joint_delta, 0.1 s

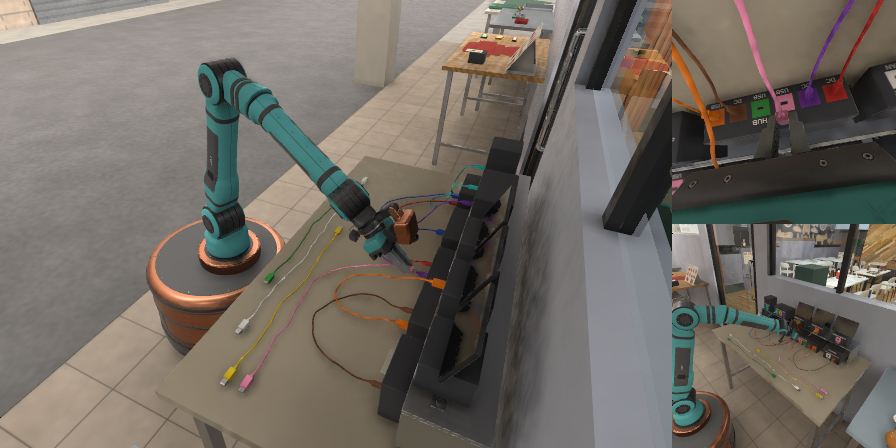R joints 33 11 102 35 26 -46, 793 -401 89, 71 -16 -68, 22 98 0, 15. Camera 773 -1183 783, -17 79 -60, 98 22 1

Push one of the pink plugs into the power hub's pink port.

R498517515549470450485
